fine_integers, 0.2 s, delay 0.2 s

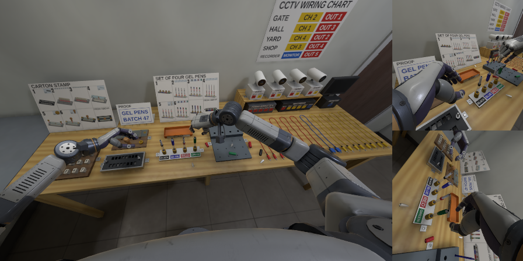R 552 -71 155, 29 3 -96, 31 94 12, 20, tips 15 22 124, 15 71 125, 7 43 74, -10 40 65, -21 39 59. L 532 241 154, 3 -73 -68, -92 25 -30, 24, tips 15 -27 124, 21 -66 126, 4 -66 126, -12 -67 122, -27 -69 109. Base. Head -7 49. Camera 128 -9 654, 66 -8 -75, -12 -99 0
55217,-7065,15540,4815,28150,1136,2029,1519,2164,12428,1535,7062,12548,665,4324,7396,-1027,3995,6548,-2141,3923,5938,53176,24088,15427,14202,-21168,9470,2382,1511,-2747,12428,2095,-6609,12563,408,-6648,12561,-1240,-6687,12166,-2750,-6902,10923,0,0,0,-1196,8491

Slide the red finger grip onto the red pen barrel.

55691,-9543,15247,1055,27058,890,1032,1527,2991,12333,1542,6128,12469,592,4399,7295,-969,3988,6470,-2082,3916,5841,53182,24094,15422,14203,-21171,9464,2415,1521,-2714,12434,2142,-6624,12555,411,-6613,12539,-1243,-6723,12169,-2742,-6870,10921,-1,-21,2,-1187,8494
